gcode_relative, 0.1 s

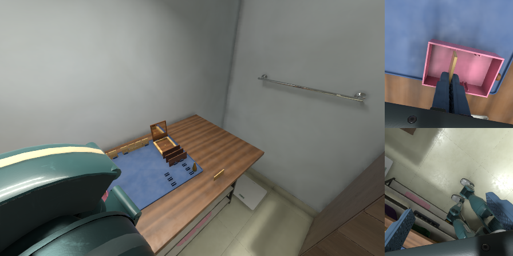R 370 -278 420, -1 -1 -100, -76 -65 1, 110. L 80 568 86, 0 1 -100, -24 -97 0, 3. Base. Head 40 34. Camera 97 57 625, 63 53 -56, 64 -77 0

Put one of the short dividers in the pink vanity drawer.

T2 G91 G1 X0.3 Y0.2 Z-1.5 A0.0 B0.0 C0.0 S0.2
